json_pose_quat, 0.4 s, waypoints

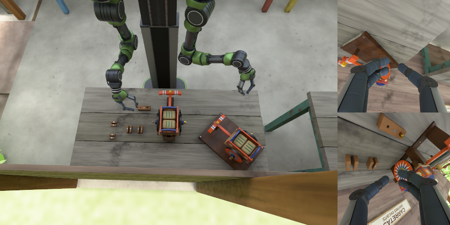R 425 -148 156, 36 65 -67, -61 71 36, 18, tips 0 -18 146, 12 17 147, -12 17 147. L 309 562 175, 60 9 -79, -25 97 -8, 17, tips 0 17 145, 12 -17 147, -12 -16 146. Base. Camera 882 108 1302, -35 -3 -94, -3 100 -2
{"right": {"position": [0.425, -0.148, 0.156], "rotation": [0.287, -0.252, 0.878, 0.289], "gripper": 0.018, "thumb": [0.000, -0.018, 0.146], "index": [0.012, 0.017, 0.147], "middle": [-0.012, 0.017, 0.147]}, "left": {"position": [0.309, 0.562, 0.175], "rotation": [0.321, -0.131, 0.938, 0.002], "gripper": 0.017, "thumb": [0.000, 0.017, 0.145], "index": [0.012, -0.017, 0.147], "middle": [-0.012, -0.016, 0.146]}, "base": [0.000, 0.000, 0.000]}

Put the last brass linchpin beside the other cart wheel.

{"right": {"position": [0.378, -0.084, 0.077], "rotation": [0.235, -0.373, 0.852, 0.284], "index": [0.012, 0.016, 0.146]}, "left": {"position": [0.309, 0.561, 0.175], "index": [0.012, -0.017, 0.146], "middle": [-0.012, -0.015, 0.146]}}
